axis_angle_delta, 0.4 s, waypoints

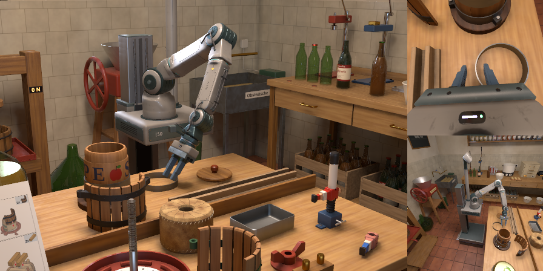R 504 -212 56, 1 -59 -80, -100 -1 0, 39. Base. Camera 1958 -1068 681, -79 54 -27, 57 82 0

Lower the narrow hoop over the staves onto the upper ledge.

position: 0.0 -0.6 -3.5; rotation: 0.79 -0.61 0.03 0.1
